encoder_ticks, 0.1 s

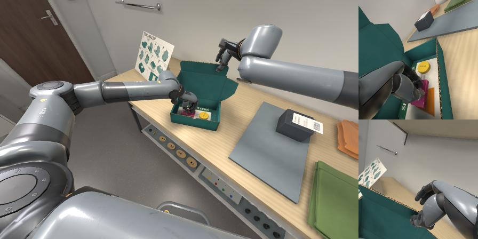R joints 89 62 -79 109 46 -51 92, 678 -27 1079, 32 34 -89, 94 -1 34, 39, tips 16 19 124, 26 75 125, 6 75 125, -15 75 121. L joints 67 61 -72 106 83 -44 -1, 593 75 847, 1 0 -100, -51 86 0, 6, tips 17 -35 124, 24 -58 125, 6 -58 125, -14 -59 121. Torso joints 566. Base. Camera 123 18 1318, 64 16 -76, 24 -97 0
3065,2752,1151,3289,2568,1468,3096,39,16,19,124,26,75,125,6,75,125,-15,75,121,2805,2739,1233,3255,2996,1542,2039,6,17,-35,124,24,-58,125,6,-58,125,-14,-59,121,566,0,0,2048

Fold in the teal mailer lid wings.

3059,2751,1150,3289,2553,1472,3103,38,16,20,124,26,75,125,6,75,124,-15,73,121,2795,2734,1227,3248,2993,1550,2035,11,17,-31,124,24,-59,125,6,-58,125,-14,-59,121,565,0,0,2048
